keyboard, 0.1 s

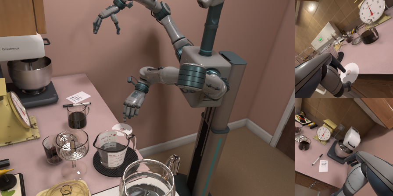R -171 377 1251, 0 100 0, -96 0 -29, 93, tips 15 -10 122, 21 103 119, 4 105 123, -13 105 119, -28 101 98. L -32 677 944, -12 97 -19, 42 23 88, 14, tips 15 -24 122, 15 -68 123, 6 -36 87, -8 -32 78, -18 -32 70. Camera 1631, 5 51 86, 100 -9 0

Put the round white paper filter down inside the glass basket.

L> d4 w4 k3 e1 j2 x1
